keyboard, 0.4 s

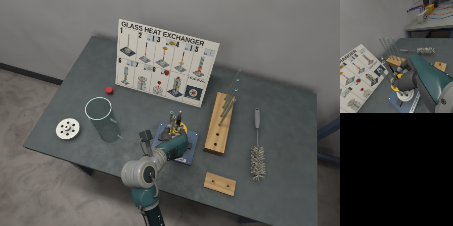R 39 690 300, -6 56 82, 100 2 6, 0, tips 16 37 124, 16 57 125, 7 45 63, -10 43 56, -22 42 51. Base. Camera 918, 4 89 46, 100 -4 0

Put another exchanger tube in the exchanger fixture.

> a2 f10 w1 k1 l1
